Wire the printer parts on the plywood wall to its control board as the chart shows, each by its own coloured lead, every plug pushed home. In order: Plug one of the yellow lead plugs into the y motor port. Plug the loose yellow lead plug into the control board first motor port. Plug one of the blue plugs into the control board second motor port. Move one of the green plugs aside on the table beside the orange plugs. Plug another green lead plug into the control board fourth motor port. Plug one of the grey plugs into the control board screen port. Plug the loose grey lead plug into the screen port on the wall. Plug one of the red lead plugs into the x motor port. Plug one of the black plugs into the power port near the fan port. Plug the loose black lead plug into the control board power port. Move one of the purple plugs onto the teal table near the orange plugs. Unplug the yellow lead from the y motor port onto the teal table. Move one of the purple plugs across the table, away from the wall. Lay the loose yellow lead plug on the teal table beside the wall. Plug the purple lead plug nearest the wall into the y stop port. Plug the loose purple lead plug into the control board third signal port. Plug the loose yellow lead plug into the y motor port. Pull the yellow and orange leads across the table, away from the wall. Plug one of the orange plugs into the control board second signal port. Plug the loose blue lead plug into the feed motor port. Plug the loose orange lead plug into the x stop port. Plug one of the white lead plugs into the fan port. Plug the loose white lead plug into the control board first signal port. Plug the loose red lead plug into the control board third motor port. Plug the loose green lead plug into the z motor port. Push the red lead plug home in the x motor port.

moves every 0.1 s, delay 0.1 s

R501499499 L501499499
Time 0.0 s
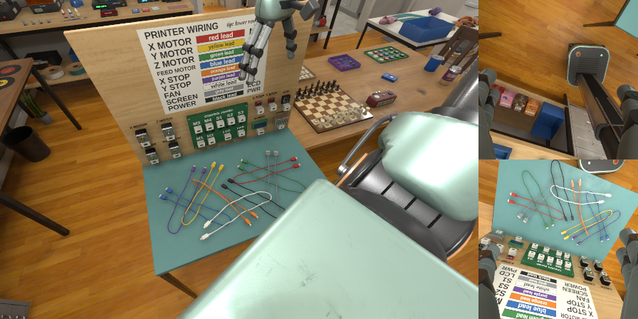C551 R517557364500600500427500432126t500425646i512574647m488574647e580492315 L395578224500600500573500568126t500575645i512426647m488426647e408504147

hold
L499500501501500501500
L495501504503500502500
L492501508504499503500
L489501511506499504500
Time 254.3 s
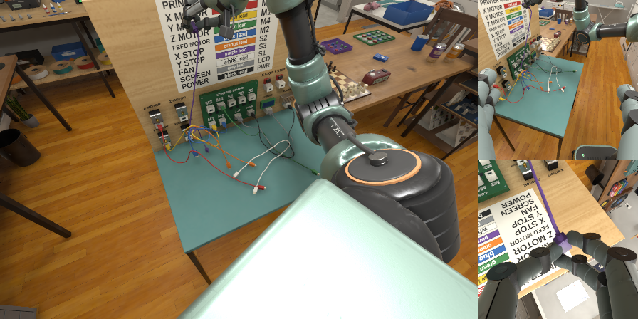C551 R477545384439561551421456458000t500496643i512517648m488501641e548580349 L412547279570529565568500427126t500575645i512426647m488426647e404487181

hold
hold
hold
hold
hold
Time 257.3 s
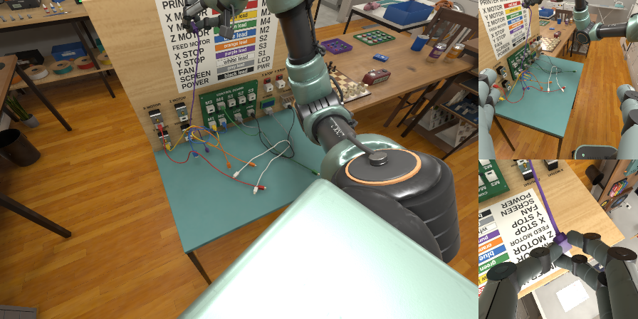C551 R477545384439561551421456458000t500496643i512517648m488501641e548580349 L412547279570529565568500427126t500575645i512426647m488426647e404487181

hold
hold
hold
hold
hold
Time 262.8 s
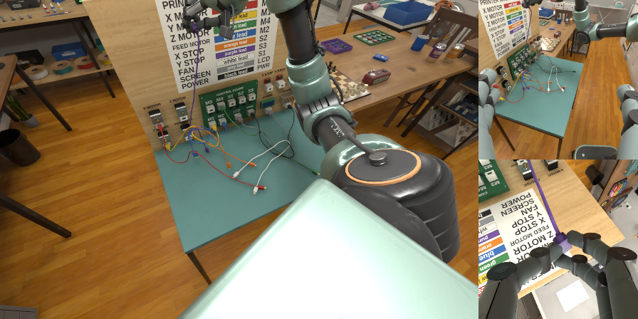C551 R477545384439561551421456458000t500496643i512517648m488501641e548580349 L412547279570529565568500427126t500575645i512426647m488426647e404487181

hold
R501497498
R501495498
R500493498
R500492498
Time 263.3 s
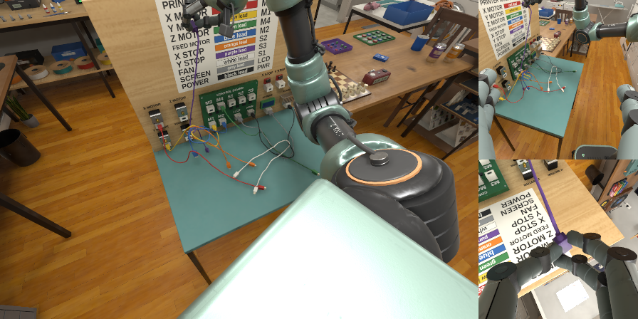C551 R477544384439561551421456458000t500496643i512517648m488501641e547579349 L412547279570529565568500427126t500575645i512426647m488426647e404487181

R500493498
R500493498
R500493498
R500492498
R500492498
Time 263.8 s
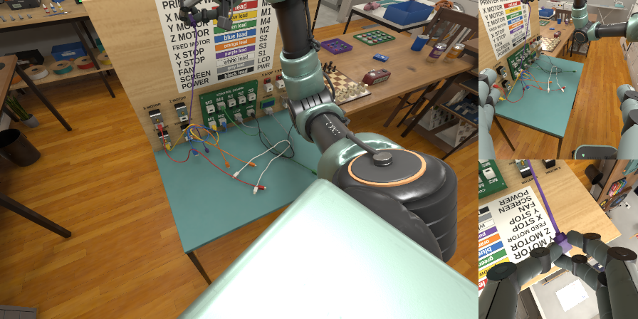C551 R476541384439561551421456458000t500496643i512517648m488501641e543578350 L412547279570529565568500427126t500575645i512426647m488426647e404487181

R500493499
R501493499
R501492498
R501492498
R501493498
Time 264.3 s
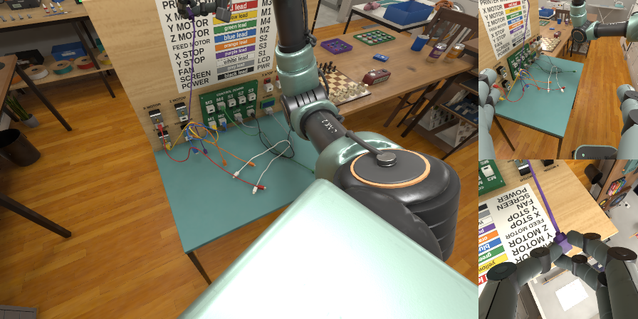C551 R476538384439561551421456458000t500496643i512517648m488501641e539576351 L412547279570529565568500427126t500575645i512426647m488426647e404487181

R501493499
R501493499501500501500
R501495498
R501496498
hold
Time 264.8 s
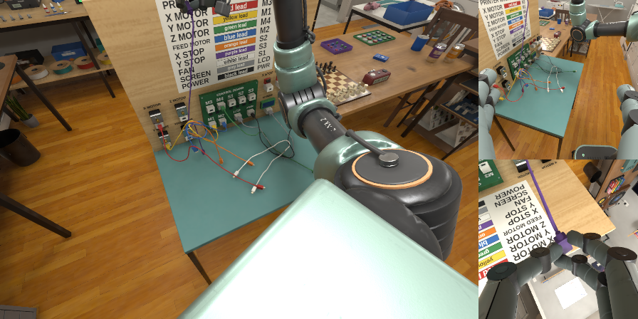C551 R476535384439560552421456458000t500496643i512517648m488501641e537575351 L412547279570529565568500427126t500575645i512426647m488426647e404487181

hold
R501499498
hold
hold
hold
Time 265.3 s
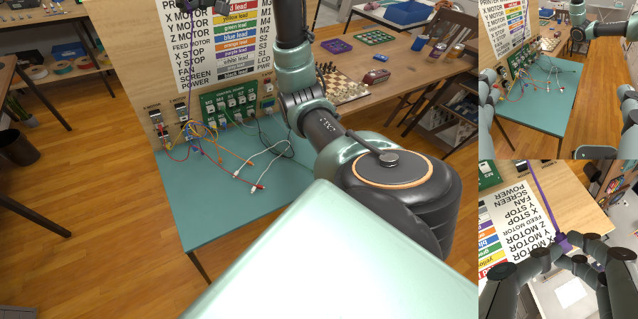C551 R476535384439560552421456458000t500496643i512517648m488501641e537575351 L412547279570529565568500427126t500575645i512426647m488426647e404487181

hold
hold
hold
hold
hold
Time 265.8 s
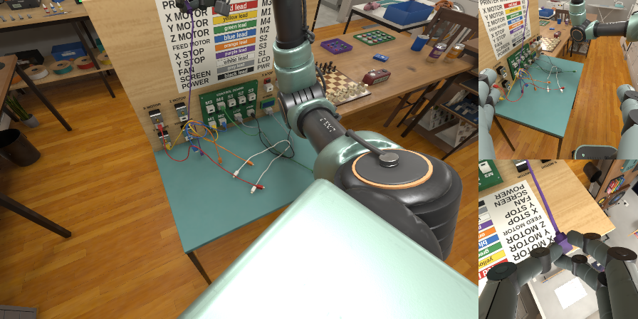C551 R476535384439560552421456458000t500496643i512517648m488501641e537575351 L412547279570529565568500427126t500575645i512426647m488426647e404487181

hold
hold
hold
hold
hold
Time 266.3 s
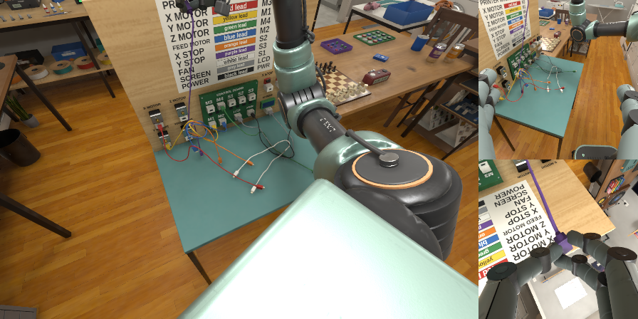C551 R476535384439560552421456458000t500496643i512517648m488501641e537575351 L412547279570529565568500427126t500575645i512426647m488426647e404487181

hold
hold
hold
hold
hold
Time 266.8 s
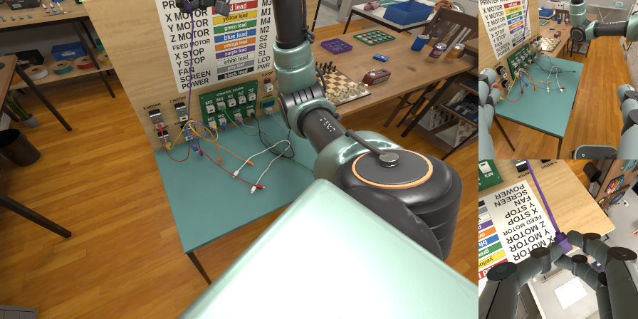C551 R476535384439560552421456458000t500496643i512517648m488501641e537575351 L412547279570529565568500427126t500575645i512426647m488426647e404487181

hold
hold
hold
hold
hold
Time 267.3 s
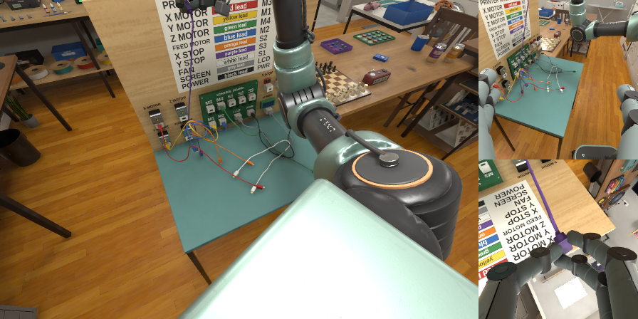C551 R476535384439560552421456458000t500496643i512517648m488501641e537575351 L412547279570529565568500427126t500575645i512426647m488426647e404487181

hold
hold
hold
hold
hold
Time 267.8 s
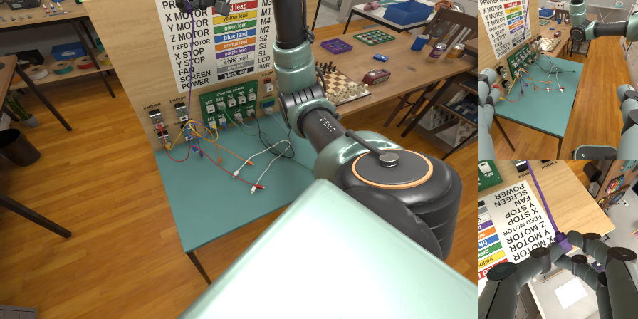C551 R476535384439560552421456458000t500496643i512517648m488501641e537575351 L412547279570529565568500427126t500575645i512426647m488426647e404487181

hold
hold
hold
hold
hold
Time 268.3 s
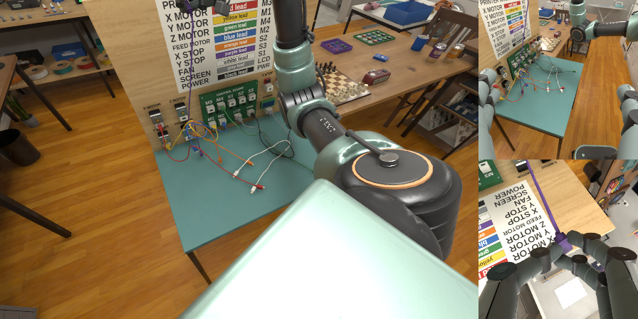C551 R476535384439560552421456458000t500496643i512517648m488501641e537575351 L412547279570529565568500427126t500575645i512426647m488426647e404487181

hold
hold
hold
hold
hold
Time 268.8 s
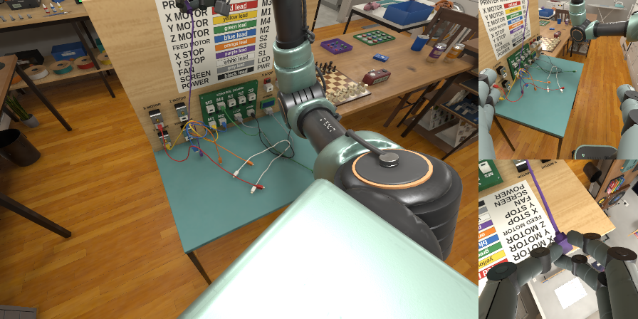C551 R476535384439560552421456458000t500496643i512517648m488501641e537575351 L412547279570529565568500427126t500575645i512426647m488426647e404487181

hold
hold
hold
hold
hold
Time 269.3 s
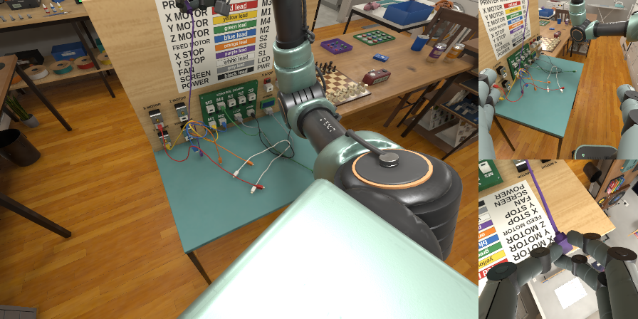C551 R476535384439560552421456458000t500496643i512517648m488501641e537575351 L412547279570529565568500427126t500575645i512426647m488426647e404487181

hold
hold
hold
hold
hold
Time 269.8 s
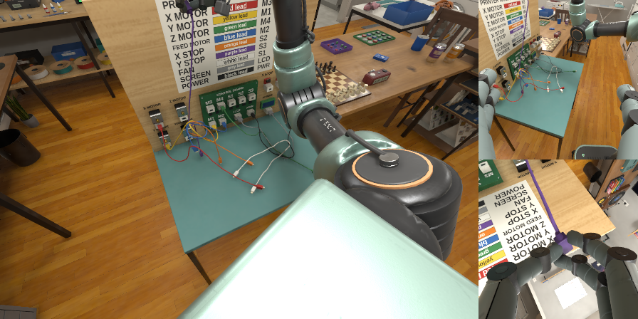C551 R476535384439560552421456458000t500496643i512517649m488501641e537575351 L412547279570529565568500427126t500575645i512426647m488426647e404487181

hold
hold
hold
hold
hold
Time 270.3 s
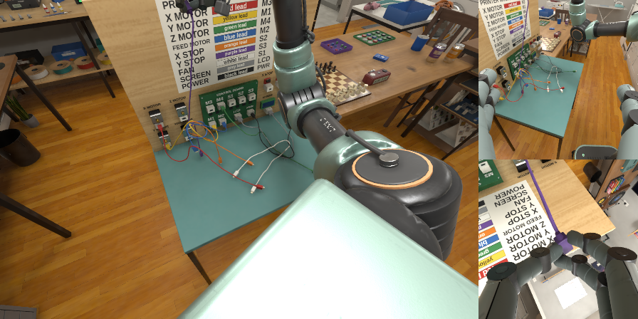C551 R476535384439560552421456458000t500496643i512517649m488501641e537575351 L412547279570529565568500427126t500575645i512426647m488426647e404487181

hold
hold
hold
hold
hold
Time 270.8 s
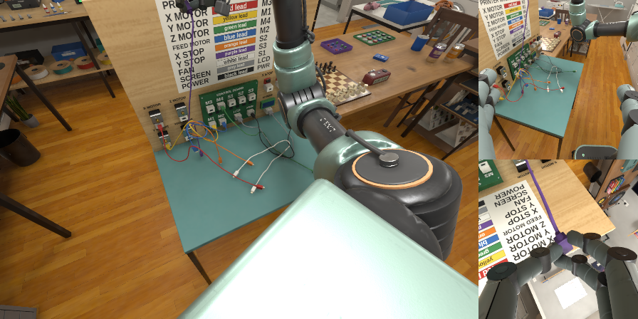C551 R476535384439560552421456458000t500496643i512517649m488501641e537575351 L412547279570529565568500427126t500575645i512426647m488426647e404487181

hold
hold
hold
hold
hold
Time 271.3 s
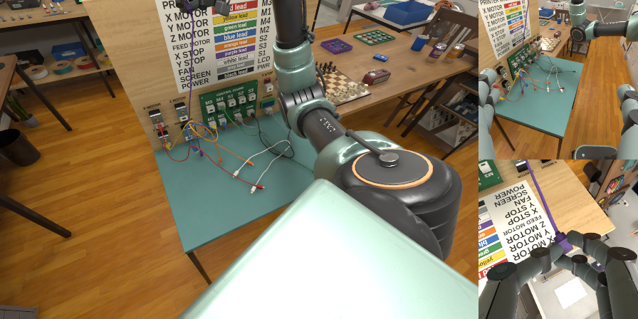C551 R476535384439560552421456458000t500496643i512517649m488501641e537575351 L412547279570529565568500427126t500575645i512426647m488426647e404487181

hold
hold
hold
hold
hold
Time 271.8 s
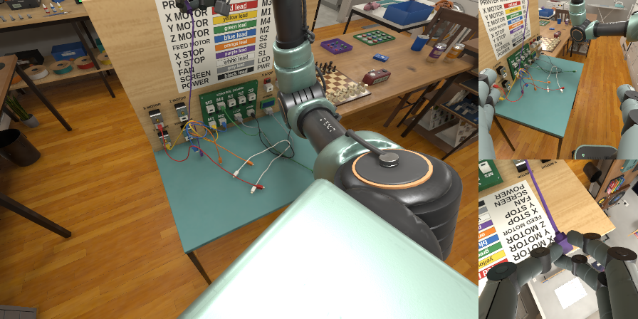C551 R476535384439560552421456458000t500496643i512517649m488501641e537575351 L412547279570529565568500427126t500575645i512426647m488426647e404487181

hold
hold
hold
R501497498
hold
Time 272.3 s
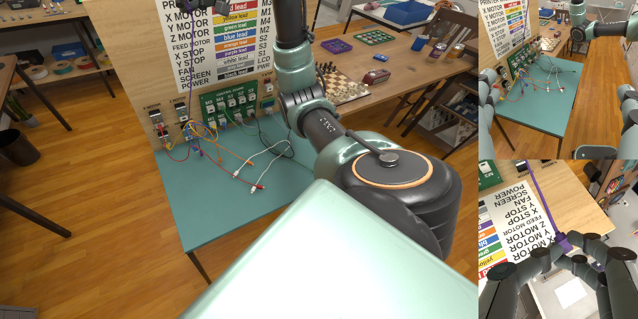C551 R476535384439560552421456458000t500496643i512517649m488501641e537575351 L412547279570529565568500427126t500575645i512426647m488426647e404487181

hold
hold
hold
hold
hold
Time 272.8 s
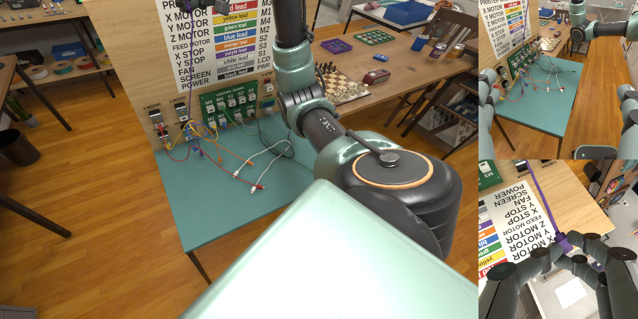C551 R475535384439560552421456458000t500496643i512517649m488501641e536575351 L412547279570529565568500427126t500575645i512426647m488426647e404487181

hold
hold
hold
hold
hold
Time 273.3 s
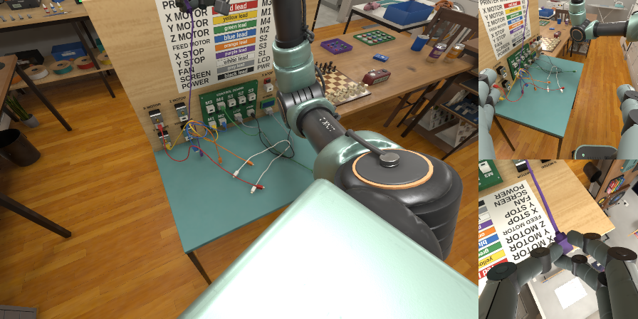C551 R475535384439560552421456458000t500496643i512517649m488501641e536575351 L412547279570529565568500427126t500575645i512426647m488426647e404487181

hold
hold
hold
hold
hold
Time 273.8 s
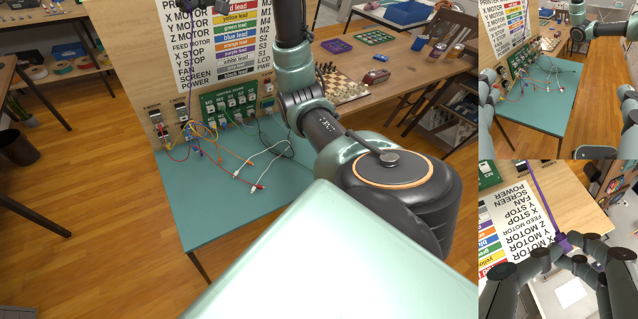C551 R475535384439560552421456458000t500496643i512517649m488501641e536575351 L412547279570529565568500427126t500575645i512426647m488426647e404487181

hold
hold
hold
hold
hold
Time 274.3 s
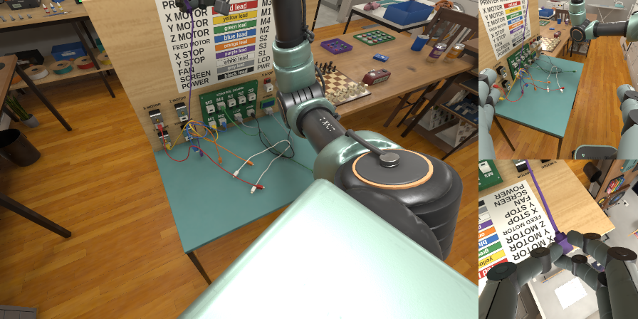C551 R475535384439560552421456458000t500496643i512517649m488501641e536575351 L412547279570529565568500427126t500575645i512426647m488426647e404487181

hold
hold
hold
hold
hold
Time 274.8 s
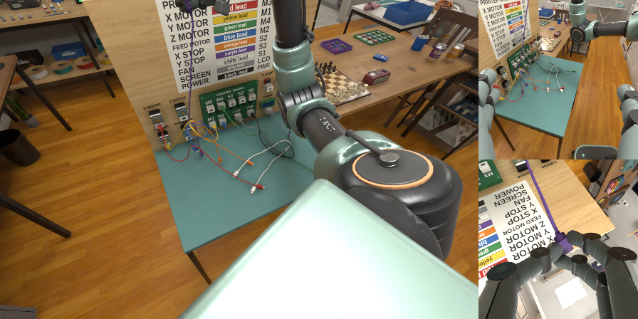C551 R475535384439560552421456458000t500496643i512517649m488501641e536575351 L412547279570529565568500427126t500575645i512426647m488426647e404487181

hold
hold
hold
hold
hold
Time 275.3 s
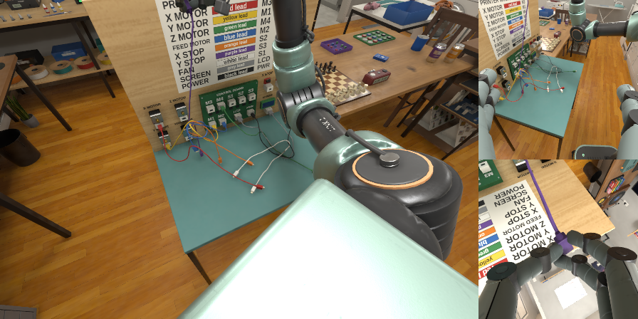C551 R475535384439560552421456458000t500496643i512517649m488501641e536575351 L412547279570529565568500427126t500575645i512426647m488426647e404487181

hold
hold
hold
R502511496499499500500
R502525493498498501500
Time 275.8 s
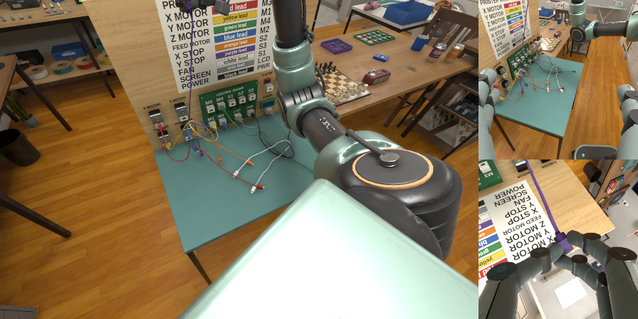C551 R475535384439560552421455458000t500496642i512517649m488501641e536575351 L412547279570529565568500427126t500575645i512426647m488426647e404487181

R503533491497499500500
R504535489496499499500
R503535488494499498500
R502535488494500497500
R502535487494500497500
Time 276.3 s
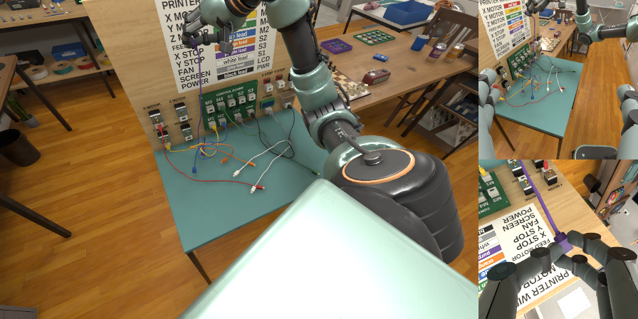C551 R476553379439564546421454460000t500496642i512517649m488501641e552582347 L412547279570529565568500427126t500575645i512426647m488426647e404488181

R502536487494500496500
R503535487495500495500
R503535488495500495500
R503535489495500496500
R502536490494500496500
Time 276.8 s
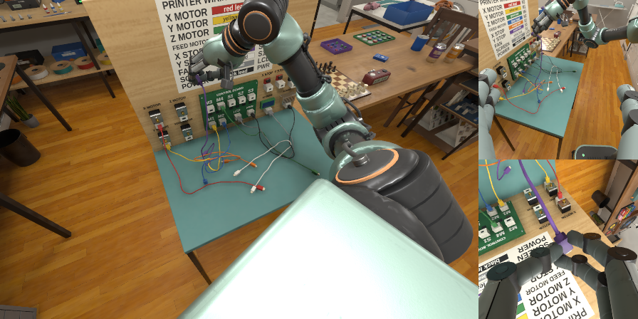C551 R477573373444573540417456464000t500496642i512517649m488501641e561589342 L412547279570529565568500427126t500575645i512426647m488426647e404487181

R501537492494500496500
R500537494495500497500
R499537498495501498500
R498536501495502499500
R497536504495502501500
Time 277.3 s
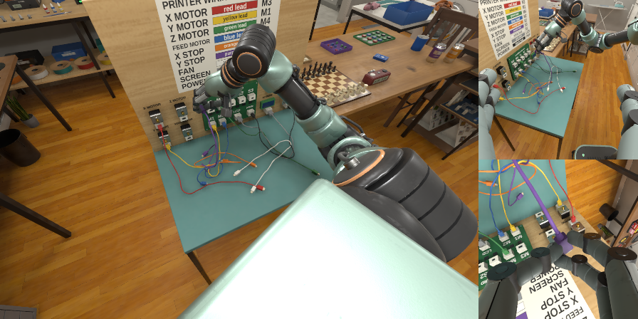C551 R477593370449579533415457469000t500496642i512517649m488501641e565597335 L412547279570529565568500427126t500575645i512426647m488426647e404487181

R496536507496503502500
R497532509497503502500
R497526508498503502500
R499514504
hold
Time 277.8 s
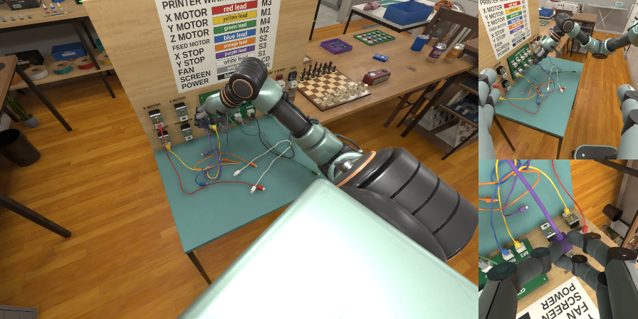C551 R475610374448580530415453476000t500496642i512517649m488501641e566605328 L412547279570529565568500427126t500575645i512426647m488426647e404487181

R501499499
hold
hold
hold
R500498499
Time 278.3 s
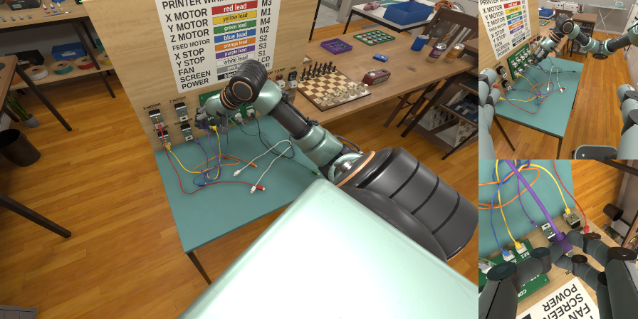C551 R475610375448580531415453476000t500496642i512517649m488501641e566605327 L412547279570529565568500427126t500575645i512426647m488426647e404487181

R500498500
hold
hold
hold
hold
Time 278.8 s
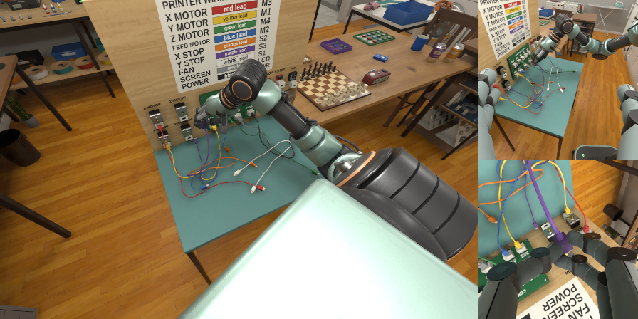C551 R474610375448580531415453476000t500496642i512517649m488501641e566605327 L412547279570529565568500427126t500575645i512426647m488426647e404487181

hold
hold
hold
hold
hold
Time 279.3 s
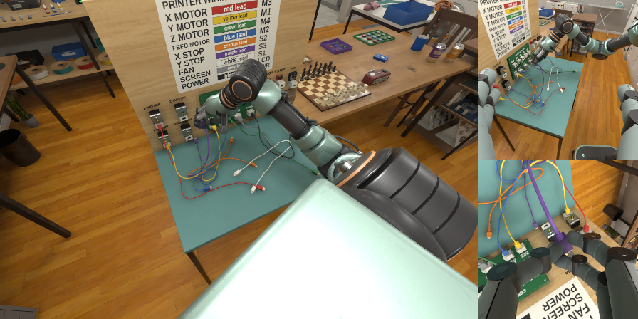C551 R474610375448580531415453476000t500496642i512517649m488501641e566605327 L412547279570529565568500427126t500575645i512426647m488426647e404487181

hold
hold
hold
R496506511501501500500
R492515524501503500500
